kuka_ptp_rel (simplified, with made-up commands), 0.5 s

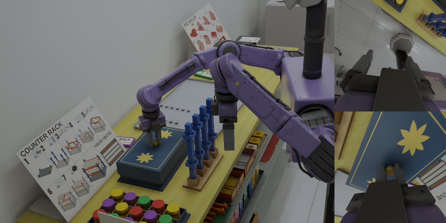R joints 117 -11 24 50 4 -79 -66, 626 -38 103, 2 1 -100, 89 45 2, 25. L joints 169 71 52 120 6 -145 105, 332 302 348, 0 0 -100, -1 -100 0, 94. Torso joints 740. Base. Camera 327 1344 1035, 15 -86 -49, -99 -11 -11

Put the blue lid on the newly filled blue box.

R: PTP_REL {A1 -3.06, A2 -0.61, A3 -0.45, A4 -2.65, A5 0.03, A6 -0.72, A7 -0.07}
R: GRIP(0.0)
L: PTP_REL {A1 0.09, A2 0.02, A3 -0.03, A4 0.02, A5 0.09, A6 -0.06, A7 0.07}
